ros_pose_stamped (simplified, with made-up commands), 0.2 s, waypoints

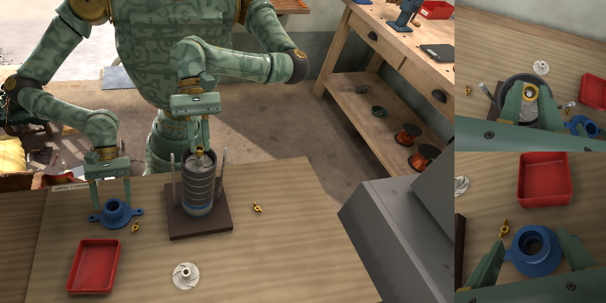R 536 -234 77, 71 0 -71, -1 -100 -1, 72. L 553 -2 287, 72 0 -70, 0 -100 0, 21. Base. Camera 998 -91 782, -63 22 -74, 23 97 10
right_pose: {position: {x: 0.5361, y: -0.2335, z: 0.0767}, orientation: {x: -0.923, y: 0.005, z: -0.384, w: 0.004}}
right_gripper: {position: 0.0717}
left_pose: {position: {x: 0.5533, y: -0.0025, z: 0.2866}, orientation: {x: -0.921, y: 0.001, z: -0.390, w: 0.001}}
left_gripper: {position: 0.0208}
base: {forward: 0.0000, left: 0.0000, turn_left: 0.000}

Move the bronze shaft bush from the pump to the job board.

right_pose: {position: {x: 0.5204, y: -0.2164, z: 0.1526}, orientation: {x: -0.925, y: 0.006, z: -0.379, w: 0.003}}
right_gripper: {position: 0.0481}
left_pose: {position: {x: 0.5592, y: 0.0233, z: 0.3247}, orientation: {x: -0.920, y: 0.000, z: -0.391, w: 0.001}}
left_gripper: {position: 0.0000}
base: {forward: -0.0002, left: 0.0001, turn_left: 0.000}
